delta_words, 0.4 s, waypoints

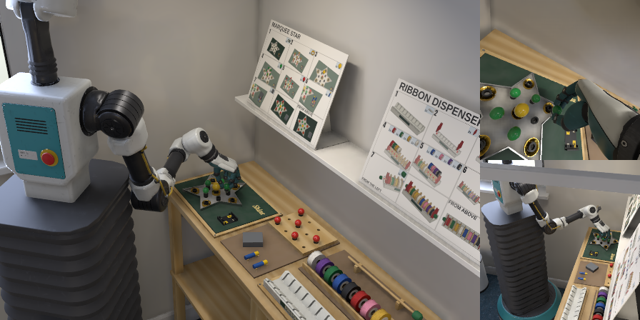R -34 1070 1719, 1 100 0, 98 -1 22, 15, tips 15 32 124, 24 61 126, 7 62 125, -10 42 56, -22 42 51. Base. Camera 1160, 1 49 87, 100 -1 0

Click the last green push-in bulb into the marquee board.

R left 30 down 15 away 13 tipaway 0 close 14t500510497i499496499m500495498r500500500l501499500 B500500500
